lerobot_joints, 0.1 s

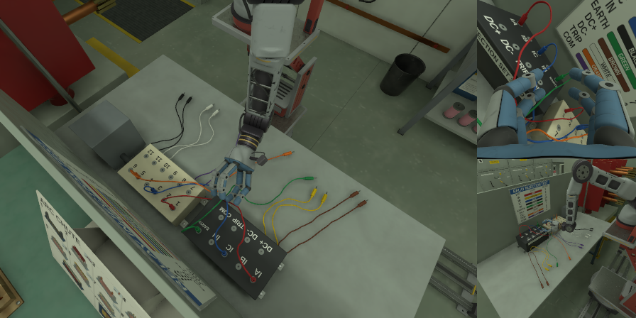R joints -40 64 118 23 -77 38, 712 341 175, 92 28 -26, 37 -52 77, 40, tips 19 -28 147, 18 28 146, -18 28 147, -18 -28 147. Torso joints 591. Base. Camera 862 500 830, -36 -28 -89, -64 77 1
{"j1.pos": -39.6, "j2.pos": 64.5, "j3.pos": 117.5, "j4.pos": 22.8, "j5.pos": -76.5, "j6.pos": 37.8, "grip.pos": 32, "thumb_x.pos": 18.7, "thumb_y.pos": -28.2, "thumb_z.pos": 146.9, "index_x.pos": 18.4, "index_y.pos": 27.9, "index_z.pos": 146.4, "middle_x.pos": -18.4, "middle_y.pos": 28.1, "middle_z.pos": 146.8, "ring_x.pos": -18.4, "ring_y.pos": -28.0, "ring_z.pos": 146.7, "t1.pos": 591.4, "forward.pos": 0.0, "left.pos": 0.0, "turn_left.pos": 0.0}

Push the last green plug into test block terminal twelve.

{"j1.pos": -39.5, "j2.pos": 62.1, "j3.pos": 119.7, "j4.pos": 20.7, "j5.pos": -73.3, "j6.pos": 29.2, "grip.pos": 32, "thumb_x.pos": 18.7, "thumb_y.pos": -28.8, "thumb_z.pos": 146.2, "index_x.pos": 18.4, "index_y.pos": 28.8, "index_z.pos": 146.4, "middle_x.pos": -18.4, "middle_y.pos": 28.3, "middle_z.pos": 146.8, "ring_x.pos": -18.4, "ring_y.pos": -28.4, "ring_z.pos": 146.7, "t1.pos": 591.4, "forward.pos": 0.0, "left.pos": 0.0, "turn_left.pos": 0.0}
